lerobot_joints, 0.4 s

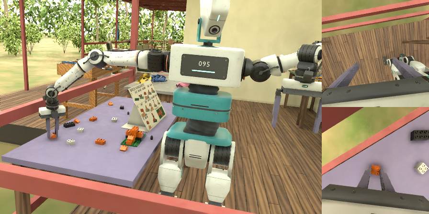R joints 77 91 -145 46 -39 45 65, 107 -800 22, -8 -9 -99, -78 62 0, 31. L joints -3 114 12 124 114 -83 36, 330 361 325, 0 0 -100, 0 -100 0, 128. Torso joints 399. Base. Camera 1354 108 618, -94 -22 -26, -25 97 7
{"right_j1.pos": 76.7, "right_j2.pos": 90.8, "right_j3.pos": -144.6, "right_j4.pos": 46.1, "right_j5.pos": -39.0, "right_j6.pos": 45.2, "right_j7.pos": 64.8, "right_grip.pos": 24, "left_j1.pos": -3.3, "left_j2.pos": 113.8, "left_j3.pos": 12.0, "left_j4.pos": 124.4, "left_j5.pos": 114.2, "left_j6.pos": -83.3, "left_j7.pos": 36.1, "left_grip.pos": 100, "t1.pos": 399.3, "forward.pos": 0.0, "left.pos": 0.0, "turn_left.pos": 0.0}

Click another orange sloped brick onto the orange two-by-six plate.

{"right_j1.pos": 73.3, "right_j2.pos": 103.8, "right_j3.pos": -121.4, "right_j4.pos": 64.7, "right_j5.pos": -68.6, "right_j6.pos": 46.6, "right_j7.pos": 57.8, "right_grip.pos": 16, "left_j1.pos": -3.3, "left_j2.pos": 113.7, "left_j3.pos": 11.9, "left_j4.pos": 124.4, "left_j5.pos": 114.1, "left_j6.pos": -83.2, "left_j7.pos": 36.2, "left_grip.pos": 100, "t1.pos": 400.1, "forward.pos": 0.0, "left.pos": 0.0, "turn_left.pos": 0.0}
